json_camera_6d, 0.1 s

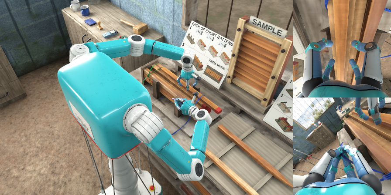R 173 19 1480, -52 -39 76, 33 73 60, 0, tips 0 -4 125, 7 0 126, 0 4 127, -7 0 127. L 247 -79 1588, 11 67 73, -12 74 -66, 63, tips 0 38 123, 38 0 123, 0 -38 123, -38 0 123. Base. Camera 2093, -6 -70 -71
{"right": {"position": [0.173, 0.019, 1.480], "rotation": [0.788, -0.562, 0.250, 0.329, 0.729, 0.600], "gripper": 0.000, "thumb": [0.000, -0.004, 0.125], "index": [0.007, 0.000, 0.126], "middle": [0.000, 0.004, 0.127], "ring": [-0.007, 0.000, 0.127]}, "left": {"position": [0.247, -0.079, 1.588], "rotation": [0.987, 0.014, -0.160, -0.118, 0.738, -0.665], "gripper": 0.063, "thumb": [0.000, 0.038, 0.123], "index": [0.038, 0.000, 0.123], "middle": [0.000, -0.038, 0.123], "ring": [-0.038, 0.000, 0.123]}, "base": [0.000, 0.000, 0.000]}

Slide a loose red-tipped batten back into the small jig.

{"right": {"position": [0.173, 0.019, 1.480], "rotation": [0.789, -0.562, 0.250, 0.329, 0.729, 0.600], "gripper": 0.000, "thumb": [0.000, 0.015, 0.114], "index": [-0.018, 0.000, 0.107], "middle": [0.000, -0.024, 0.111], "ring": [0.020, 0.000, 0.109]}, "left": {"position": [0.247, -0.078, 1.589], "rotation": [0.987, 0.015, -0.159, -0.118, 0.735, -0.668], "gripper": 0.064, "thumb": [0.000, 0.039, 0.123], "index": [0.039, 0.000, 0.123], "middle": [0.000, -0.039, 0.123], "ring": [-0.038, 0.000, 0.123]}, "base": [0.000, 0.000, 0.000]}
